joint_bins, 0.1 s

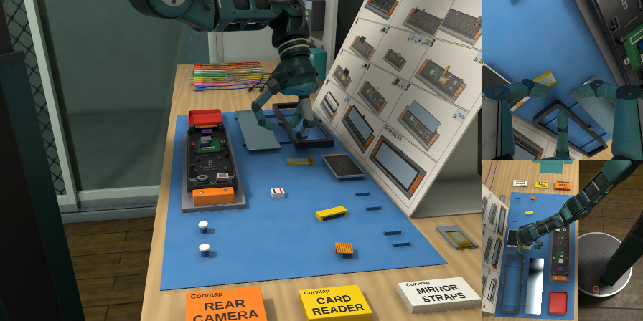R joints -59 32 54 -32 -95 -84, 343 366 62, -14 2 -99, -78 62 12, 47, tips 0 -32 137, 27 16 136, -27 16 137. Torso joints 787. Base. Camera 594 -423 370, -37 83 -41, 92 40 -2

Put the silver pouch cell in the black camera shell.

129 129 125 132 120 150 84 128 128 128 128 128 128 128 128 128 128 128 128 128
